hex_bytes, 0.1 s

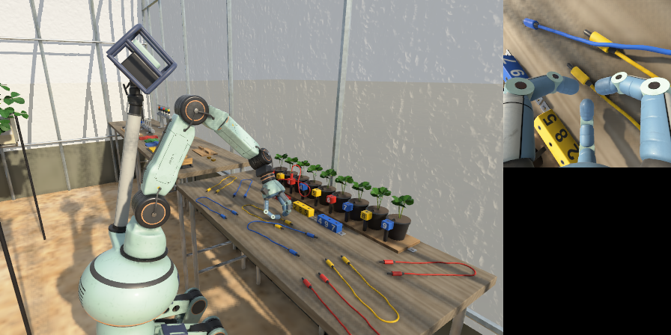R 123 539 1078, 36 82 -45, -52 57 63, 22, tips 0 -19 133, 16 10 133, -17 9 133. Base. Camera 561, 0 30 96, 100 1 0

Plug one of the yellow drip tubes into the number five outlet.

7FE7F581C800800800D79800800800800800800800800800800800800
